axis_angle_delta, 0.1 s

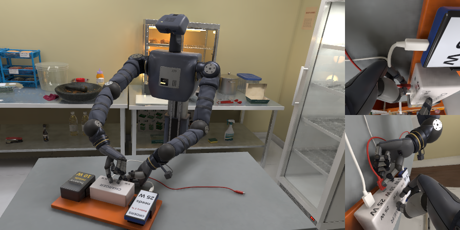R 733 8 87, 55 18 -81, -31 95 0, 2, tips 15 35 123, 15 61 125, 7 44 72, -10 40 64, -21 39 58. L 680 9 40, 63 -77 -9, 25 8 97, 0, tips 11 -36 123, 17 -53 126, 6 -46 62, -10 -43 56, -22 -42 51. Base. Camera 1413 430 666, -89 -27 -35, -31 95 6

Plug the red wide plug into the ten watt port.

right position: 0.2 -0.3 -0.9; rotation: -0.56 0.83 -0.06 0.7; gripper: 0.0; thumb: 0.1 0.4 -0.1; index: 0.1 -0.7 -0.2; middle: 0.0 0.0 -0.3; ring: 0.0 0.0 -0.3; little: 0.1 0.0 -0.2
left position: 1.0 -0.3 0.2; rotation: -0.05 0.99 0.09 0.6; thumb: 0.7 -2.6 -1.1; index: 0.6 3.1 -1.6; middle: 0.0 0.0 0.0; ring: 0.0 0.0 0.0; little: 0.1 0.1 0.0
base: 0.0 0.0 0.0
